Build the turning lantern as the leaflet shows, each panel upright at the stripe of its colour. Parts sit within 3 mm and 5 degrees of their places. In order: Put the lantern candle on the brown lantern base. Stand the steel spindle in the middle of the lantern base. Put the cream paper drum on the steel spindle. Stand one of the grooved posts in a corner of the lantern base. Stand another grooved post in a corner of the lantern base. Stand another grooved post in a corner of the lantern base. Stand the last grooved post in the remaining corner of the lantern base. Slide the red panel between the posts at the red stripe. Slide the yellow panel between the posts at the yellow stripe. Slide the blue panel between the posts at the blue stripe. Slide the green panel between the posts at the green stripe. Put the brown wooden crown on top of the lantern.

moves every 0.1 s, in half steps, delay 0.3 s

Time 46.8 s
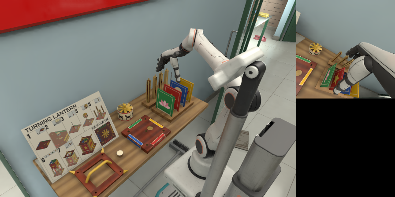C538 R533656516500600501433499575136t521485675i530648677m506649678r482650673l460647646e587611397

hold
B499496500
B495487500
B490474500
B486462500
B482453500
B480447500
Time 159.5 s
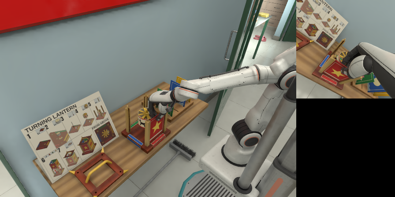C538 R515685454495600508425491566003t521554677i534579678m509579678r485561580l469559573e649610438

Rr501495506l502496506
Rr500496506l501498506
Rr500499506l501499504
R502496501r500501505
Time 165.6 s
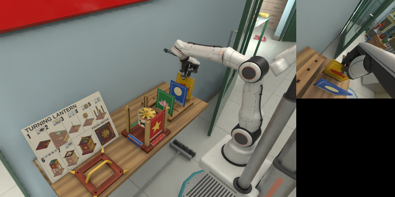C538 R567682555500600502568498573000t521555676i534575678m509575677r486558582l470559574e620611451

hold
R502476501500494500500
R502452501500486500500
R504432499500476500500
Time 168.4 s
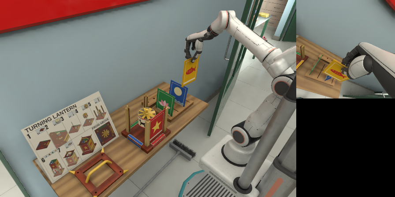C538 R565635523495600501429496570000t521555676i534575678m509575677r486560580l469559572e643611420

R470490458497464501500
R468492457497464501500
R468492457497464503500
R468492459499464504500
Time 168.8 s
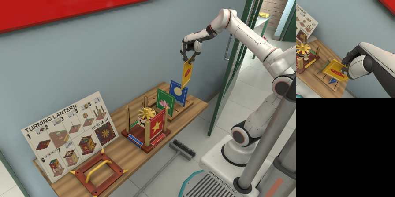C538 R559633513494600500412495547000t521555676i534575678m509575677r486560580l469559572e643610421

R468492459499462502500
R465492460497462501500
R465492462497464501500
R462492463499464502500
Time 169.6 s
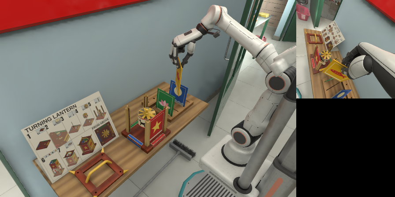C538 R542629494493600498401493488000t521555676i534575678m509575677r486560580l469559572e638609431

R457496472497464501500
R456496474499464502500
R454498475499464502500
R453500477499464502500
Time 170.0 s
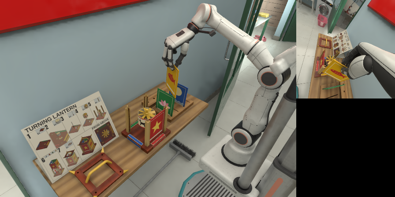C538 R534628488493600497407493465000t521555676i534575678m509575677r485561579l469559572e631609440

R453504482499464502500
R460506486499468502500
R467512491499474502500
R481516493499482502500
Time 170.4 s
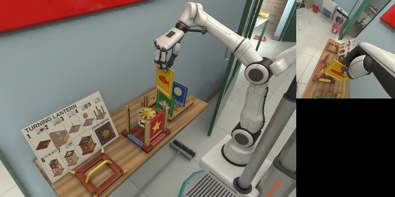C538 R523628483494600496420493440000t521555676i534575678m509575677r485561579l469559572e619610449

R492518497497490501500
R501510498
hold
R504498499
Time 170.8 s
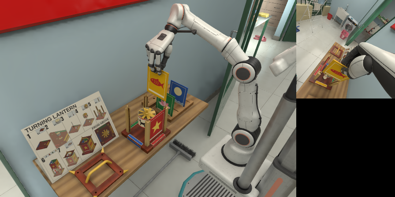C538 R517631481494600495432492427000t521555676i534575678m509575677r485561579l469559572e613613454

hold
hold
R503500499
R503504497502502501500
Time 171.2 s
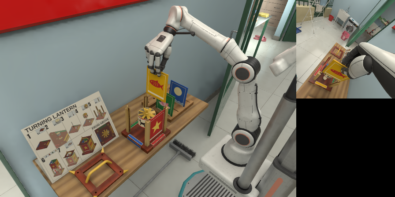C538 R516633481494600494433491426000t521555676i534575678m509575677r485561579l469559572e613612454

R505506498
R505508498
R503516499
R503522499
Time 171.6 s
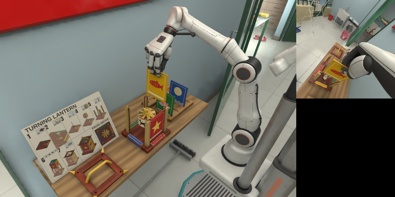C538 R517633480493600495432492427000t521555676i534575678m509575677r485561579l469559572e614612453

R504528499
R504530501
R502520501
hold
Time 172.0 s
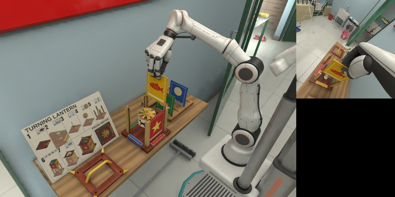C538 R517640480493600495432492427000t521555676i534575678m509575677r485561579l469559572e616611451

hold
hold
R502514501501500498500
R502532501
R503552499
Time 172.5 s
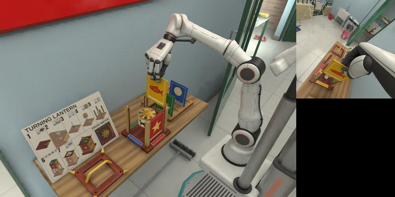C538 R517641480493600495432492427000t521555676i534575678m509575677r485561579l469559572e617611451

R503564499
R503574499
R504582501
R504582501
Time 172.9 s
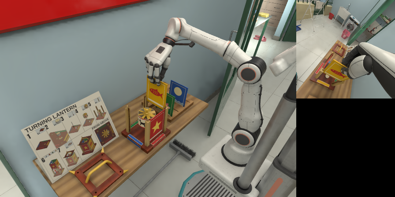C538 R516652480494600495432493427000t521555676i534575678m509575677r485561579l469559572e618611449

R503578499
R503570499
R502562501502498501500
R502550501
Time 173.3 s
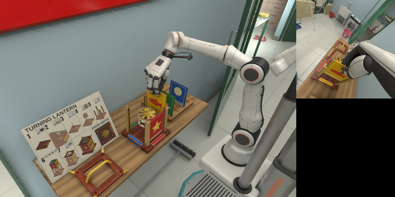C538 R516668481495600495432493427000t521555676i534575678m509575677r485561579l469559572e620610448

R503542499
R504528499
R504520499
R502508501
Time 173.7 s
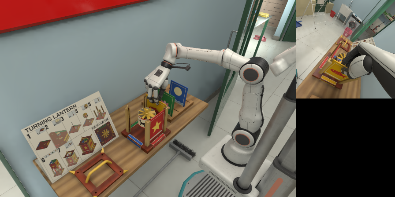C538 R516682481495600495433493426000t521555676i534575678m509575677r485561579l469559572e619610449

hold
hold
hold
Rt500507498i499497499m500497499
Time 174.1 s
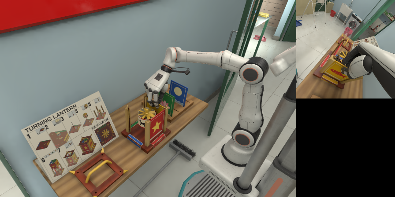C538 R516686481495600496433493426000t521554677i534575678m509576678r485561579l469559572e619610449

Rt500501500i500499500m500499500l500500501
Rt500499500i500501500m500501500l500500501
Rt500499500i500502500m500502500l501500500
Rt500498500i500502500m500502500l501500500
Rt500497500i500503500m500503500
Rt500492500i500510500m500509500r500498505l501498503
Rt501490500i500513500m500512500l500498503
Rm500510500r500498510l501497508
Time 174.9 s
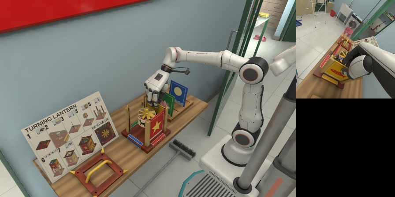C538 R516686481495600496433493426005t521552677i534578678m509578678r485561579l469559572e619610449

Rr500499507l501499505
Rt500499500r500500505
Rr500500503l501500502
R503488499r500500503l500500502
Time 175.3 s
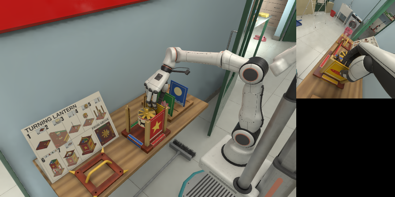C538 R516686481495600496433493426027t522542677i534590678m509590678r485558589l469556580e619610449

R502468501l500500502
R507452509r500499502l500500503
R519450524l501500502
R537458545
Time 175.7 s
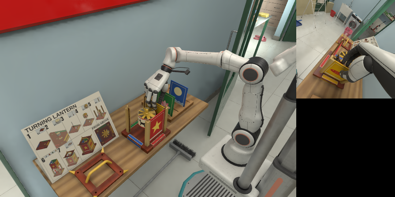C538 R516684480495600496433493426028t521542677i534591678m509591678r485558592l469556582e619610448

R553468567l501499501
R563480581497500501500
R567490587
R568496590
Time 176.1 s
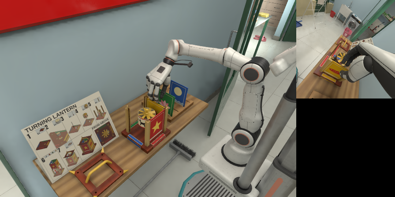C538 R522674488494600496433493426028t521542677i534591678m509591678r486557593l470556584e620610450

R564502590499500497500
R562506589498500499500
R563510592
R564512590
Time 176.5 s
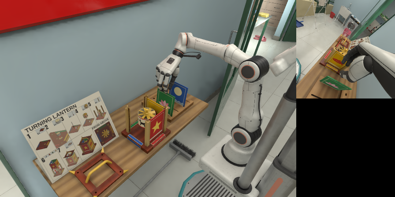C538 R536672506492600495433491426028t521542677i534591678m509591678r486557594l470555585e620612456

R562516589501498498500
R556520581
R548526568
R533530545501500498500
